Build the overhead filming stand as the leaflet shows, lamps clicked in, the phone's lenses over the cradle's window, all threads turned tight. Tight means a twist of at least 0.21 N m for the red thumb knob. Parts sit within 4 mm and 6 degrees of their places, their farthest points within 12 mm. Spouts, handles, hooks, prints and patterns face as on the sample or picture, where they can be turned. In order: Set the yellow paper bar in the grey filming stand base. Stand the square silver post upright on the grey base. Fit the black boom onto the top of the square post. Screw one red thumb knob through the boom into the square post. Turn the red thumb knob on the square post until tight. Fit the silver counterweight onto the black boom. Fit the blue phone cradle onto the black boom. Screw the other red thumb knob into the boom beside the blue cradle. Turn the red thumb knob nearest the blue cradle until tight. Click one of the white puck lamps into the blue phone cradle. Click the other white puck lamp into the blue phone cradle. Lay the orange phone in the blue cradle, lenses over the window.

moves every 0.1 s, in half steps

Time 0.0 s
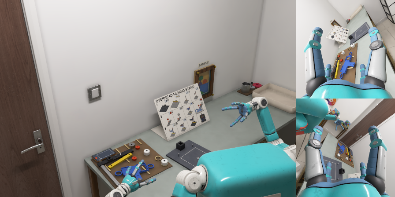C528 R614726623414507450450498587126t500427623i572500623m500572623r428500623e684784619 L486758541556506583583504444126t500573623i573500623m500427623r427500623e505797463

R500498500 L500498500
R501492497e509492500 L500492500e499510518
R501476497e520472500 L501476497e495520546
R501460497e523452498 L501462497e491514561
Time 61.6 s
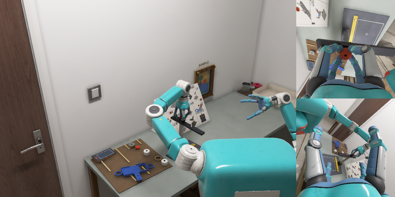C528 R634711617405507471470498595126t500427623i572500623m500572623r428500623e709765596 L547749655500600502600499503022t500517622i517500622m500482622r482500622e503711598

L499498498500602500500t500477485i467500475m500534475r533500475
L499498498501602502500t500478486i468500477m500532477r532500477
L500498500499604503500
L499498498499604503500
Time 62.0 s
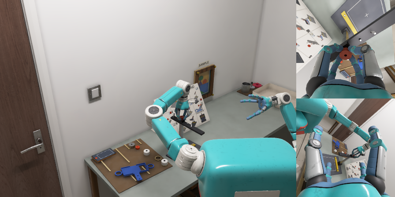C528 R634711617405507471470498595126t500427623i572500623m500572623r428500623e709765595 L547749655501600502573501431022t500517622i517500622m500482622r482500622e503712598

L501498497500604500500
L499498498500604500500
L499498498499604503500
L502498499499604503500
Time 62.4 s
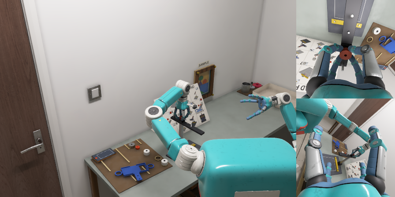C528 R634711617405507471470498595126t500427623i572500623m500572623r428500623e709765595 L546749655501600502503502400022t500517622i517500622m500482622r482500622e503713599

L502498499501594502500
L499498498501576502500
L499498498500552500500
L501498497500524500500
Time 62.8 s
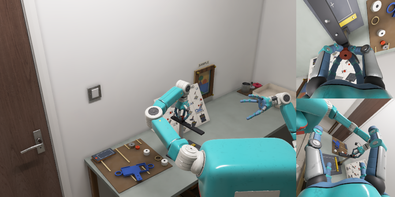C528 R634711617405507471470498595126t500427623i572500623m500572623r428500623e709765595 L547749655501600502448503415022t500517622i517500622m500482622r482500622e503714599

hold
Lt500477485i467501475m500534474r533501475
Lt500478486i469501477m500532476r532501477
L499498498500498500500t500488494i482500490m500518490r518500490
L499496498500496500500t500500501i499500500m500501500r501500500
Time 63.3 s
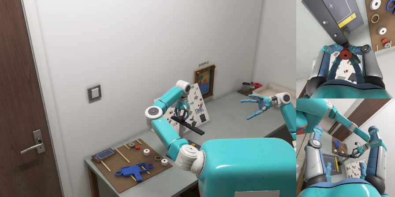C528 R634711617405507471470498595126t500427623i572500623m500572623r428500623e709765595 L547749655501600502446503416022t500517622i517500622m500482622r482500622e503714599

L499496498500494500500t500502500i501500500m500499500r499500500
L500494500500494500500t500503500i502500500m500498500r498500500
L500494500500482500500t500503499i503500499m500497499r497500499
L501496497500458500500t500506500i507500500m500494500r495500500
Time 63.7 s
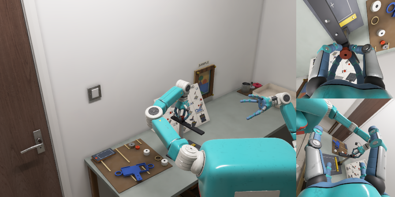C528 R634711617405507471470498595126t500427623i572500623m500572623r428500623e709765595 L547749655501600502453502412029t500521622i520500623m500479623r479500622e503713599

L501496497501432497500t500506500i508500500r495500500
L501496497501412497500t500504501i506500501r496500501
L499496498501400497500t500502501i502500500r497500501e499490498
L499496498501396497500
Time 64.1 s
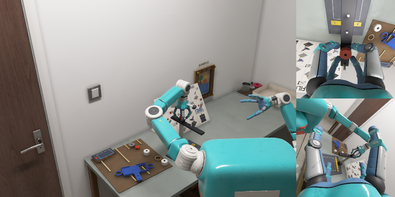C528 R634711617405507471470498595126t500427623i572500623m500572623r428500623e709765595 L547749655501600502514502401039t500527623i527500623m500474623r474500623e503712598

L499498498500394500500m500499500
L499498498499396498500
L501496497501396497500
L499496498502394499500
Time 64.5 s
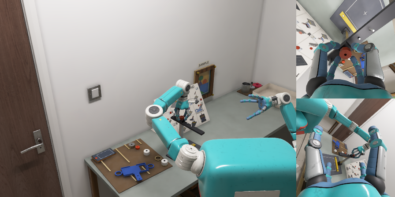C528 R634711617405507471470498595126t500427623i572500623m500572623r428500623e709765595 L547749655501600502580500440040t500527623i527500623m500473623r473500623e503711598

L499496498502394499500
L501498497501394497500
L499498498501394497500
L499496498501396497500
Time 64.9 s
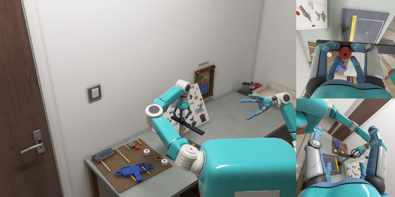C528 R634711617405507471470498595126t500427623i572500623m500572623r428500623e709765595 L547749655501600502599499516041t500527623i527500623m500473623r473500623e503710598

L499496498501394497500e502486499
L501498497500394500500
L499496498500396500500
L501498497501396497500
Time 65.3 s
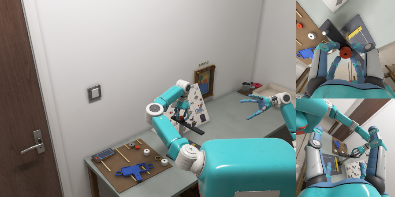C528 R634711617405507471470498595126t500427623i572500623m500572623r428500623e709765596 L547749655500600502557498582041t500527623i527500623m500473623r473500623e503708598

L499498498501394497500
L499496498501396497500
L501496497502396499500
L501496497500394500500
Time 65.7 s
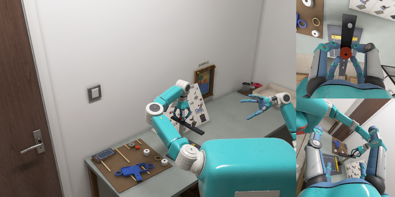C528 R634711617405507471470498595126t500427623i572500623m500572623r428500623e709765596 L547749655501600502481498598041t500527623i527500623m500473623r473500623e503707597

L499496498499394498500
L499498498501394497500
L499498498501396497500
L501496497501396497500
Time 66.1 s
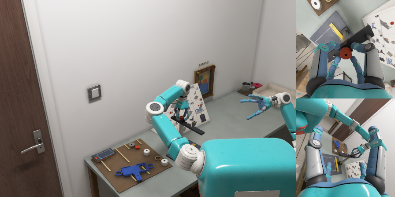C528 R634711617405507471470498595126t500427623i572500623m500572623r428500623e709765596 L547749655501600502416500555041t500527623i527500623m500473623r473500623e503706597

L502496499502404499500
L499498498500422500500
L499498498499448498500
L501496497500476500500
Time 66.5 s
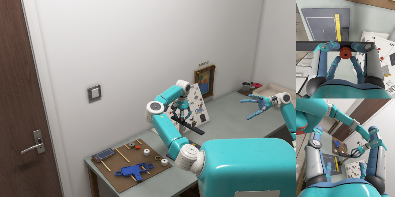C528 R634711617405507471470498595126t500427623i572500623m500572623r428500623e709765596 L547749655501600502400501500041t500527623i527500623m500473623r473500623e503705597

L501496497
L501498497500500500500
L499498498
hold
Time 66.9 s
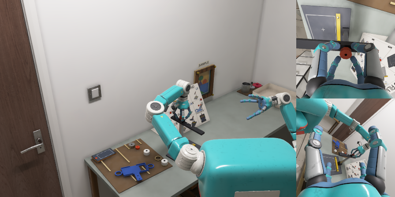C528 R634711617405507471470498595126t500427623i572500623m500572623r428500623e709765596 L547749655501600502400501496041t500527623i527500623m500473623r473500623e503705597

Lt500496500i496500500m500504500r505500500
L499496498500504500500t500488500i489500500m500512500r512500500
L499498498500510500500i489500500
L501500497500530500500t500495498i493500498m500507498r508500497
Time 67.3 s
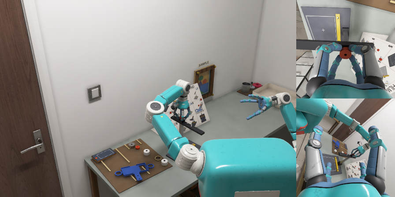C528 R634711617405507471470498595126t500427623i572500623m500572623r428500623e709765596 L547748655501600502400501499028t500520623i521500623m500479623r479500624e503705597

L501500497500554500500t500485491i478500487m500523487r523500486
L499500498501580502500t500474482i465500473m500536472r536500472e501498502
L499498498501596502500t500478487i470500480m500531479r531500479
L501498497499604503500t500478486i469500478m500532477r532500477
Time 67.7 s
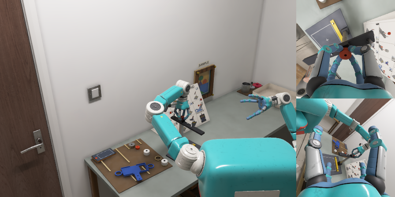C528 R634711617405507471470498596126t500427623i572500623m500572623r428500623e709765595 L547749655501600502415500553021t500517622i517500622m500482622r483500622e503705597

L501498497499606503500t500477486r533500477
L499498498501604502500i468500478
L499498498501606502500
L499500498499606503500
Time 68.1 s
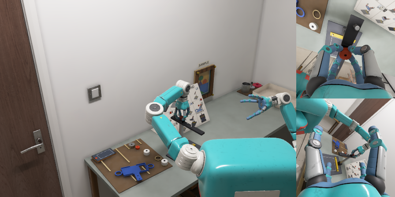C528 R634711617405507471470498595126t500427623i572500623m500572623r428500623e709765595 L546749655501600502479498598021t500517622i517500622m500482622r483500622e503707597

L502500499499606503500
L501498497498604501500t500476484i467500475m500534474r534500474
L499498498498604501500t500473481i463500470m500537469r538500469
L499498498501606502500t500474481i464500471m500537470r537500470
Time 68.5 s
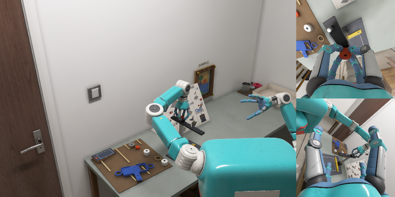C528 R634711617405507471470498595126t500427623i572500623m500572623r428500623e709765595 L547749655501600502555498583021t500517622i517500622m500482622r483500622e503709598

L499498498501606502500t500478486i469500478m500532477r533500477
L499498498501604502500
L499498498499604503500
L499498498499604503500
